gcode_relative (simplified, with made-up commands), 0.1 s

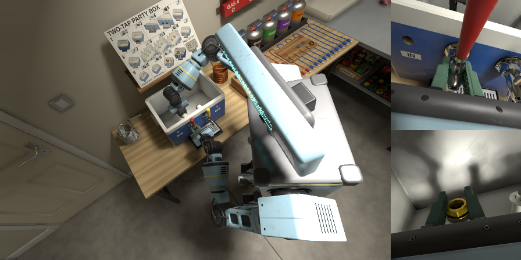R 469 -332 145, -8 -5 -100, -81 -58 10, 30. L 387 -219 163, 56 -75 -36, -80 -60 1, 23. Base. Camera 207 273 1079, 17 -46 -87, -99 -5 -16

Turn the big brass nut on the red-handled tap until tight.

T1 G91 G1 X-1.7 Y-0.1 Z1.6 A-3.5 B5.4 C-0.3 S0.1
T2 G91 G1 X0.0 Y0.0 Z0.0 A0.0 B0.0 C0.0 S0.3
